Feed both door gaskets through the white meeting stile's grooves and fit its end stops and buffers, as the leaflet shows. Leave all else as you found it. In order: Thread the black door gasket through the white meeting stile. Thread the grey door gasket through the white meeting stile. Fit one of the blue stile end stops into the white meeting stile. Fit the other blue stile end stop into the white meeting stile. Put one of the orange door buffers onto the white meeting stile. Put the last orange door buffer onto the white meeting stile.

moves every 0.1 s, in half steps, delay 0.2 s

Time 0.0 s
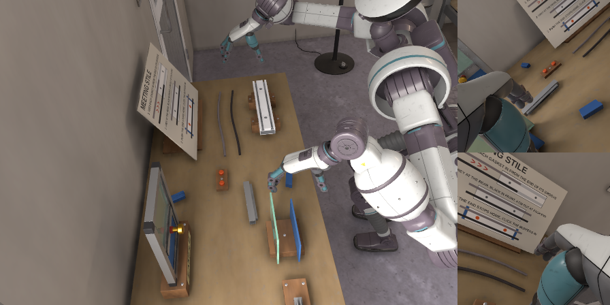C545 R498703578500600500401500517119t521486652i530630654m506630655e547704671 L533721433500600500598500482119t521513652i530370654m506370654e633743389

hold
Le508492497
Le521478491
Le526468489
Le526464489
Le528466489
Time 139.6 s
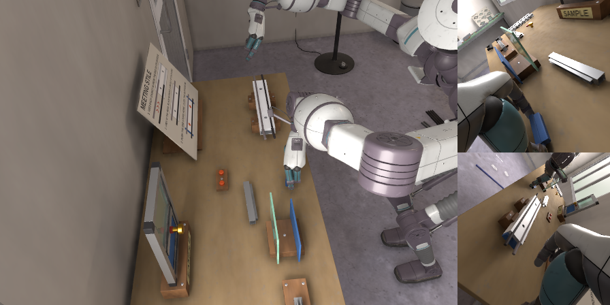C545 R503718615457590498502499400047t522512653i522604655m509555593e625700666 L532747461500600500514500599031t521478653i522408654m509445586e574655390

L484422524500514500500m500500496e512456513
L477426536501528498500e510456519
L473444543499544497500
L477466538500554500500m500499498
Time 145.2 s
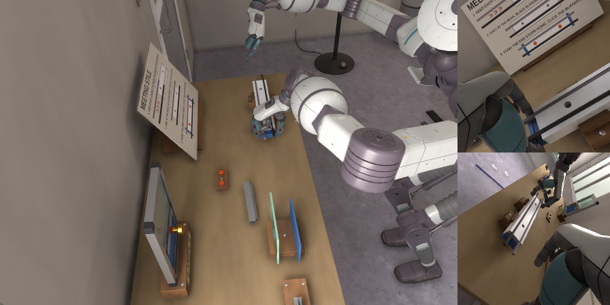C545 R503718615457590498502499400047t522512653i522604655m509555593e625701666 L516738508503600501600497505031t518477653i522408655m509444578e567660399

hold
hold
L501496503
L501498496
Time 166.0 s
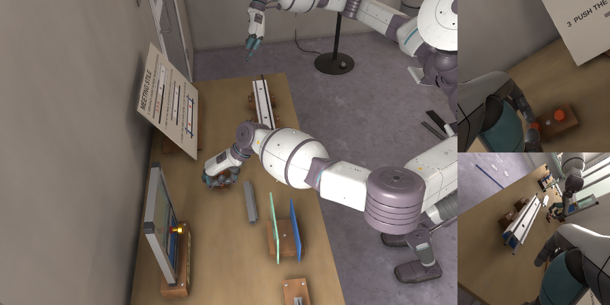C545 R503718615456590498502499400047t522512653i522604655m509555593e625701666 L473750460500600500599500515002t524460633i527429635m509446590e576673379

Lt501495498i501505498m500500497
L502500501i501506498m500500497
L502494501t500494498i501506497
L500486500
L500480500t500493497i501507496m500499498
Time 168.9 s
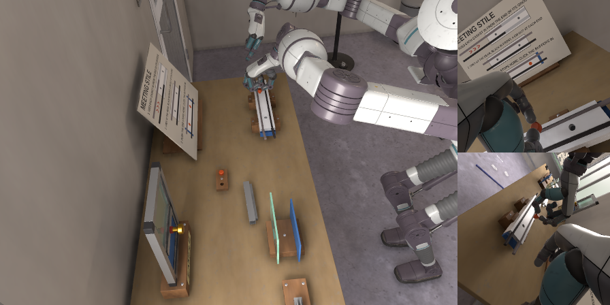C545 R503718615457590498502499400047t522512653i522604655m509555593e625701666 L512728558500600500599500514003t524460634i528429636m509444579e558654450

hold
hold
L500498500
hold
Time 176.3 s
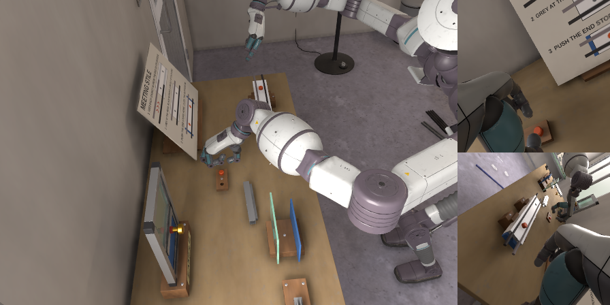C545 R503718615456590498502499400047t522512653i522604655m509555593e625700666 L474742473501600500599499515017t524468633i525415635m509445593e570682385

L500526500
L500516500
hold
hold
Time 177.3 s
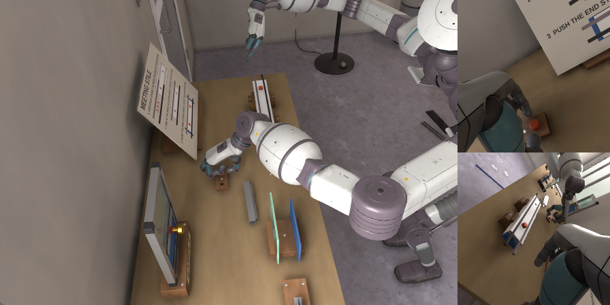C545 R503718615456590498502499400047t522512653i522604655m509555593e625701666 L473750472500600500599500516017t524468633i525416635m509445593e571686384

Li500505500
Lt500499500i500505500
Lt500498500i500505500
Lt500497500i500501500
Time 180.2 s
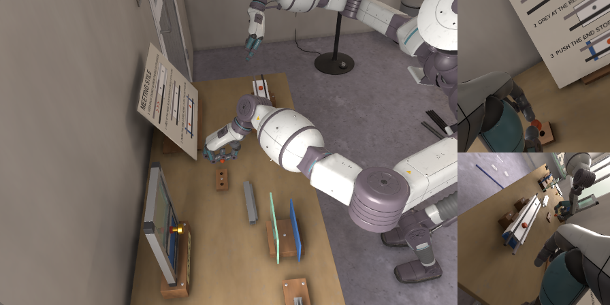C545 R503718615457590498502499400047t522512653i522604655m509555593e625700666 L476735476500600500599500516000t524456633i527425636m509445581e570680385

L581466580e489468530
L591488580e485484533
L591498580e484486537
L592506578t501489495m500500499e480488541
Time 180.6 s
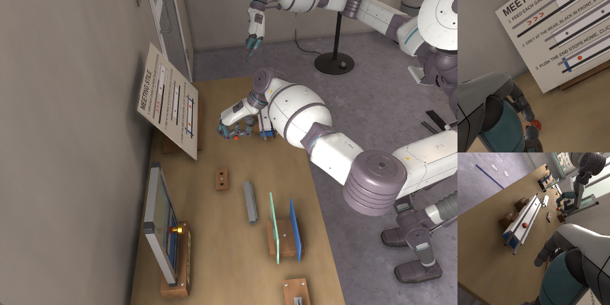C545 R503718615457590498502498400047t522512653i522604655m509555593e625701666 L491725492500600500599500516001t524456633i527425636m509444580e568672391

L588510579e480490546
L571520572e478498552
L549526562
L531528546
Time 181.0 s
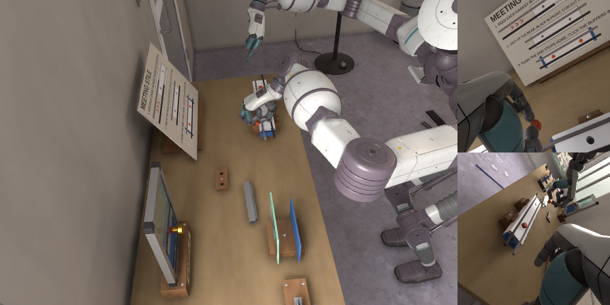C545 R503718615457590498502499400047t522512653i522604655m509555593e625700666 L509726509499600500599501516001t524456633i527425636m509444579e565670399

L519522533
L509512516
hold
hold
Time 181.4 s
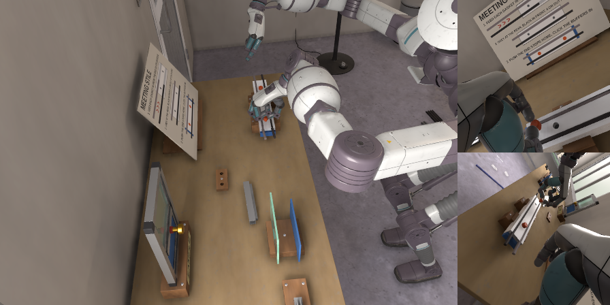C545 R503718615457590498502499400047t522512653i522604655m509555593e625700666 L516731518500600500599500516001t524456633i527425636m509444579e561671408

hold
L501500515
L502500529
L502502535
L503502531e492496527
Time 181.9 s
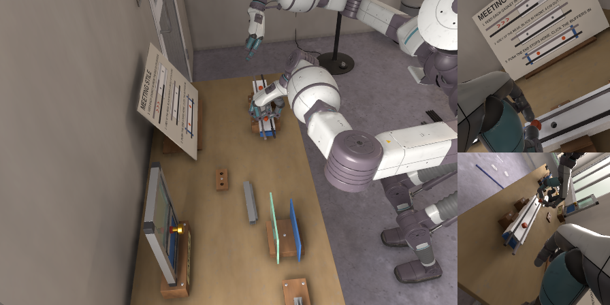C545 R503718615456590498502499400047t522512653i522604655m509555593e625700666 L516731519500600500599500516001t524456633i527425636m509444579e560672409

L502504518e496494516
L500506504
L498506499
L499510497
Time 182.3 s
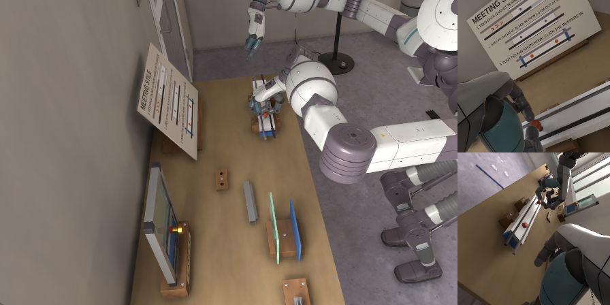C545 R503719615457590498502499400047t522512653i522604655m509555593e625701666 L516732525501600500599499516001t524456633i527425636m509444579e558672415

L498508499
L499508497
L499506497
L500506500
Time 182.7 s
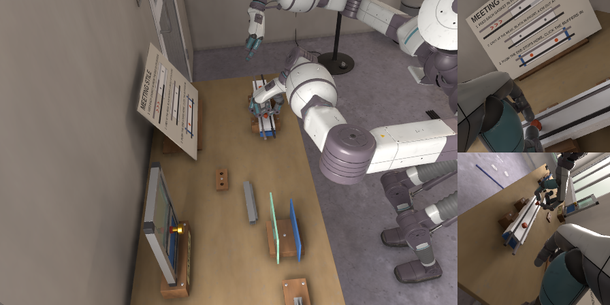C545 R503718615457590498502499400047t522512653i522604655m509555593e625700666 L516733525500600500599500516001t524456633i527425636m509444579e558672415

L500506500
L500506500
hold
hold
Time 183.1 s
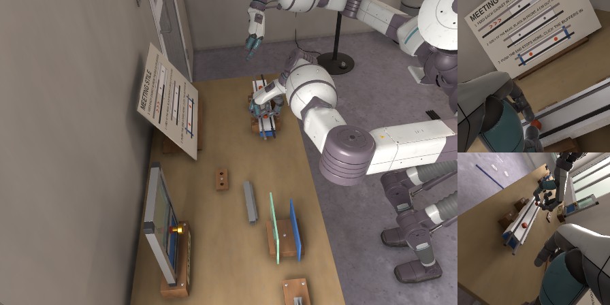C545 R503718615456590498502499400047t522512653i522604655m509555593e625700666 L516734525500600500599500516001t524456633i527425636m509444579e558673415

L500506500
L500512500
L500516500
L500520500
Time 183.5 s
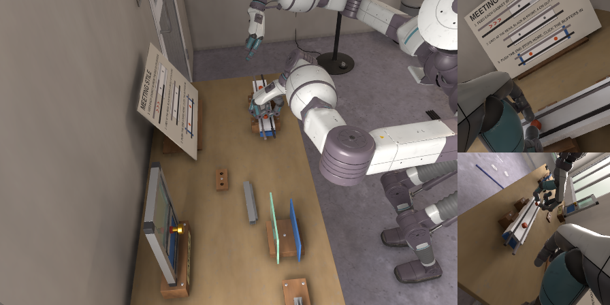C545 R503718615456590498502499400047t522512653i522604655m509555593e625700666 L516735525500600500599500516001t524456633i527425635m509444579e558673415

L500522500
L500522500
L500524500
hold
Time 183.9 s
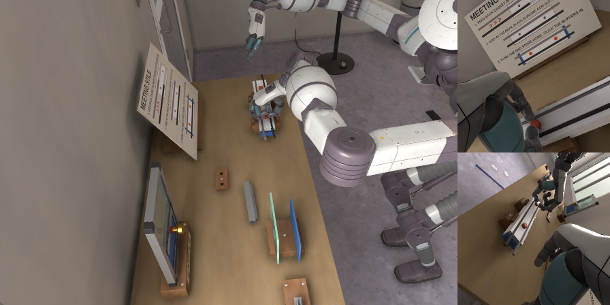C545 R503718615456590498502499400047t522512653i522604655m509555593e625700666 L516735525500600501599500516001t524456633i527425635m509444579e558674414

L500518500
L500510500
L500502500
L500496500
L500492500e501488503
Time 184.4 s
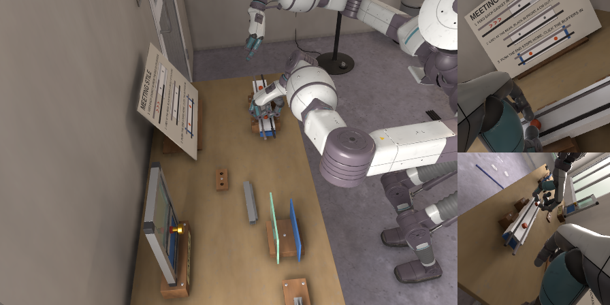C545 R503718615456590498502499400047t522512653i522604655m509555593e625700666 L516735525500600501599500516001t524456633i527425634m509444579e558674414

L500490500
L500490500
Li502511495
hold
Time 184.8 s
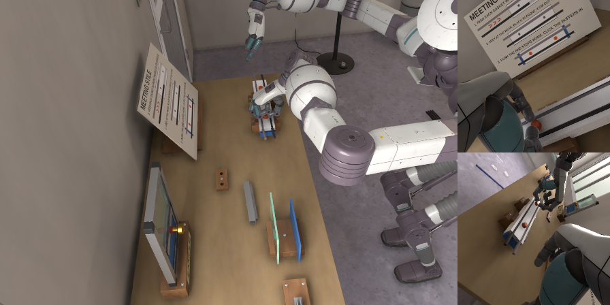C545 R503718615457590498502499400047t522512653i522604655m509555593e625701666 L516735525501600500599500516000t524455634i527425636m509444579e558673415

hold
Lt502491495i502509495
Lt501497499i501503499
Lt500501500i500499500
hold
Lt500503500i500498500m500500501
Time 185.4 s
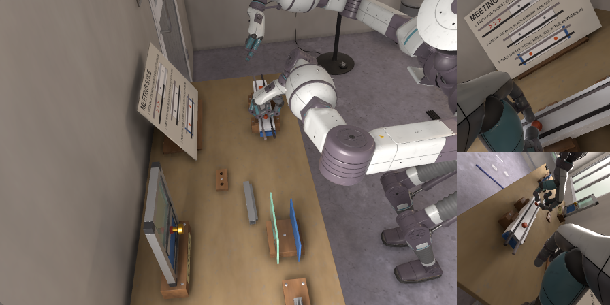C545 R503718615457590498502499400047t522512653i522604655m509555593e625701666 L516734525500600500599500516000t524456634i527426636m509444579e558673415

Lt500506499i499495499m500501506
Lt500508499i499493499m500500507
Lt500510501i498491499m500500507
Lt500510501i499491500m500500507
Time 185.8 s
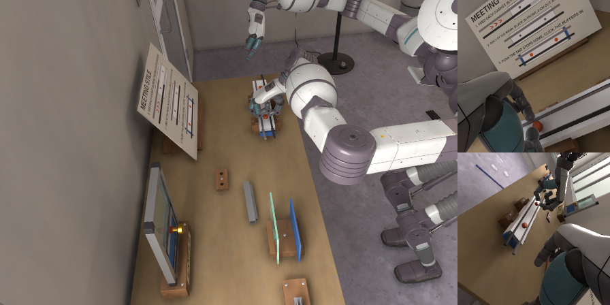C545 R503718615456590498502499400047t522512653i522604655m509555593e625701666 L516734525500600500599500516004t524458634i527424636m509444581e558672415

Li499495500m500501506
Lt501503499
Lm500501502
L500496500
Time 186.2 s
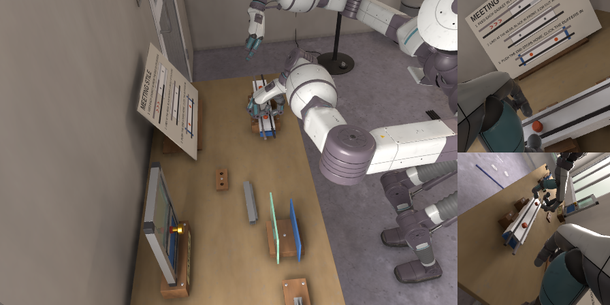C545 R503718615456590498502499400047t522512653i522604655m509555593e625701666 L516734525500600500599500516020t524470634i525413635m509445591e558673415

L500482500
L501466498
L507448488500502500500
Re500500500 L515438473500506500500e517464468
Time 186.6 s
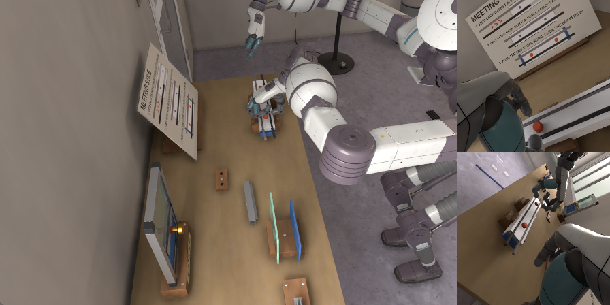C545 R503718615457590498502499400047t522512653i522604655m509555593e625701666 L516732525500600500599500516021t525470633i525413635m509446593e558672415

L524428455500514500500e529458441
L533424442500520500500
L535424436500522500500
L533430438500522500500
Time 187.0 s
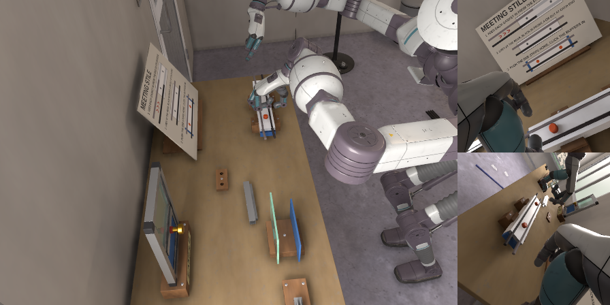C545 R503718615456590498502498400047t522512653i522604655m509555593e625701666 L519720520500600500599500510021t525470633i525413635m509446593e562665408

L528438444501518498500
L524450455499516497500e537480443
L519462467499512497500e528484460
L513474477500508500500
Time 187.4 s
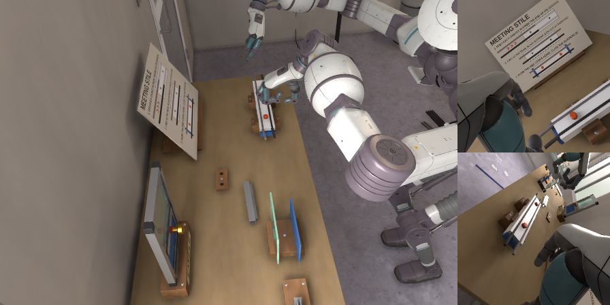C545 R503718615456590498502498400047t522512653i522604655m509555593e625701666 L526705507499600500600501495021t525471633i525413635m509446593e571661391

L506488490
L501496496
hold
hold
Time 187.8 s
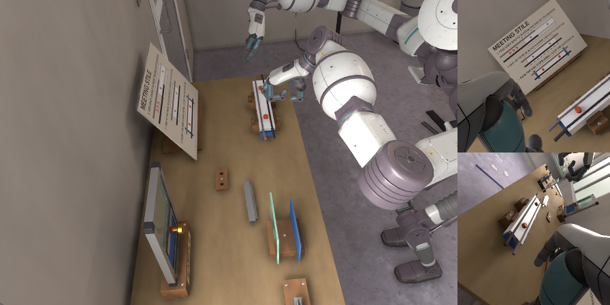C545 R503718615456590498502498400047t522512653i522604655m509555593e625700666 L529699502499600500599501489021t525471633i525413635m509446593e575659385

hold
hold
hold
hold
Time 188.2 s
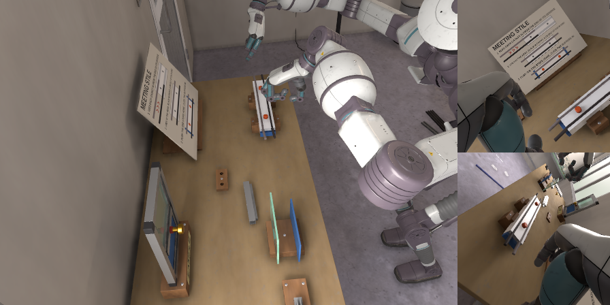C545 R503718615456590498502499400047t522512653i522604655m509555593e625700666 L529699502499600500599501489021t525471633i525413635m509446593e575659385

hold
hold
hold
hold
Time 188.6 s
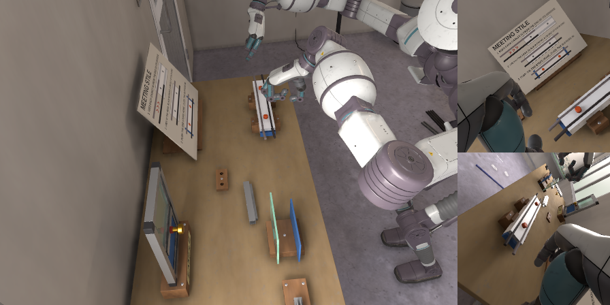C545 R503718615456590498502499400047t522512653i522604655m509555593e625700666 L529699502499600500599501489021t525471633i525413635m509446593e575659385

done
